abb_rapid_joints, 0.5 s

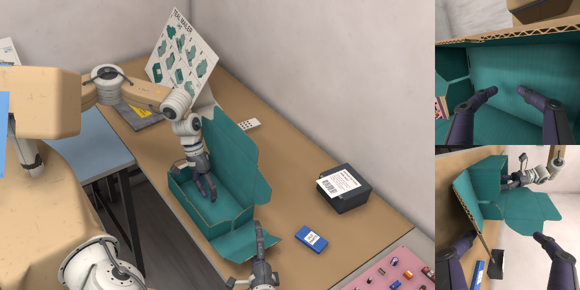R joints 63 73 -111 106 33 25 66, 431 -245 95, 58 81 -5, 3 4 100, 99, tips 0 -62 145, 0 54 146. L joints 93 6 -99 68 -57 16 63, 457 -11 27, -2 -47 -88, 6 88 -47, 32, tips 0 24 145, 0 -25 147. Torso joints 419. Base. Camera -59 -659 1019, 47 56 -68, 78 -62 3
T_ROB_R: MoveAbsJ [62.9,72.9,-110.5,106.1,33.0,25.4,65.8], vmax, fine, tool0;
T_ROB_R: g_MoveTo 99.4;
T_ROB_R: Set_thumb [0.0,-62.2,145.2];
T_ROB_R: Set_index [0.0,53.9,146.4];
T_ROB_L: MoveAbsJ [92.6,6.2,-98.6,67.8,-57.0,16.4,62.5], vmax, fine, tool0;
T_ROB_L: g_MoveTo 31.8;
T_ROB_L: Set_thumb [0.0,23.6,144.7];
T_ROB_L: Set_index [0.0,-24.8,146.8];
Set_torso [418.5];
Set_base [0.0,0.0,0.0];

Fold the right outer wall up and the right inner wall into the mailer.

T_ROB_R: MoveAbsJ [63.1,67.8,-111.5,108.6,33.8,18.7,63.0], vmax, fine, tool0;
T_ROB_R: g_MoveTo 98.0;
T_ROB_R: Set_thumb [0.0,-58.2,145.9];
T_ROB_R: Set_index [0.0,55.8,146.4];
T_ROB_L: MoveAbsJ [91.6,6.4,-98.8,67.7,-56.3,15.9,62.2], vmax, fine, tool0;
T_ROB_L: g_MoveTo 47.6;
T_ROB_L: Set_thumb [0.0,39.1,148.9];
T_ROB_L: Set_index [0.0,-24.8,146.7];
Set_base [-0.1,0.0,0.0];
